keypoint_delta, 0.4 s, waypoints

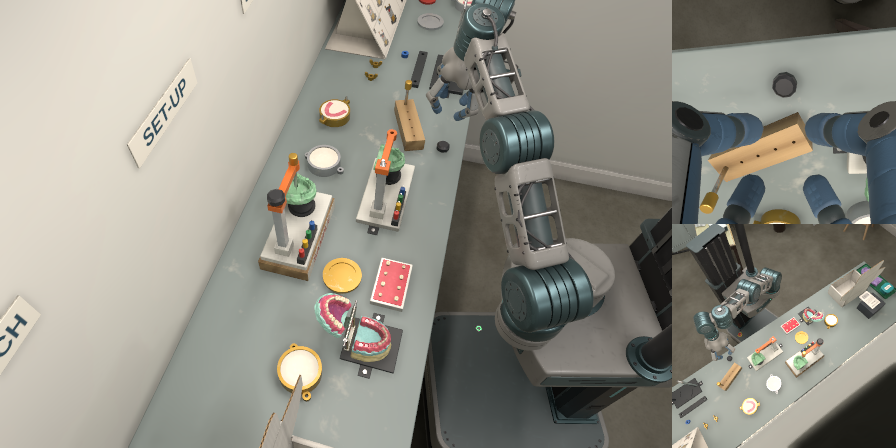R 266 782 897, -8 99 13, -92 -3 -40, 50, tips 0 -34 158, 34 0 157, 0 35 158, -34 0 157. Base. Camera 947, 0 82 58, 100 0 0

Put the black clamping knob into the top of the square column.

R500608526516502475522505462i500500500m500500500r500500500 B500500500
